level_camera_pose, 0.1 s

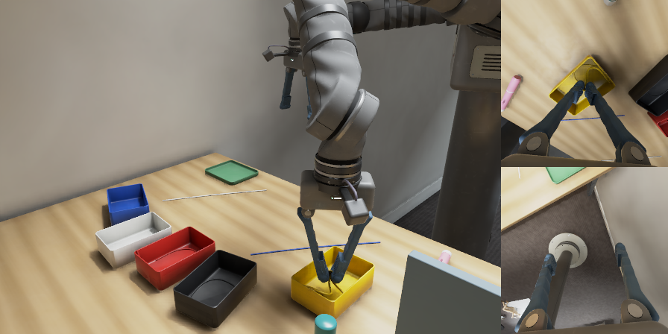R 130 290 1084, 0 100 0, -47 0 88, 124. L 116 390 499, 0 100 0, -99 0 13, 3. Camera 1233, -1 39 92, 100 2 0
R532572521500600500453500588124 L529598375500600500401500513003

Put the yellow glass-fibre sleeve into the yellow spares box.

L534603380500600499401500513005
